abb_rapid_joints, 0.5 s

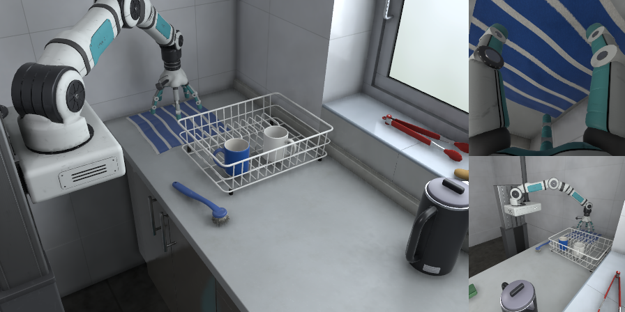R joints -45 70 56 0 54 -26, 556 493 77, 0 0 -100, 32 95 0, 158, tips 0 -90 147, 86 -28 146, 53 73 146, -53 73 147, -85 -28 146. Torso joints 809. Camera -68 -937 882, 44 71 -56, 85 -52 0
MoveAbsJ [-44.8,70.4,55.8,0.0,53.6,-26.5], vmax, fine, tool0;
g_MoveTo 158.1;
Set_thumb [0.0,-90.0,146.6];
Set_index [85.8,-28.2,146.3];
Set_middle [53.3,73.2,146.5];
Set_ring [-53.0,72.6,146.7];
Set_little [-85.4,-28.2,146.4];
Set_torso [809.2];

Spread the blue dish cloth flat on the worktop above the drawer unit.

MoveAbsJ [-44.8,75.2,52.3,-0.1,52.4,-25.9], vmax, fine, tool0;
Set_thumb [0.0,-89.8,146.2];
Set_index [85.7,-28.2,146.3];
Set_middle [53.1,73.2,146.5];
Set_ring [-52.8,72.5,146.7];
Set_little [-85.3,-28.2,146.5];
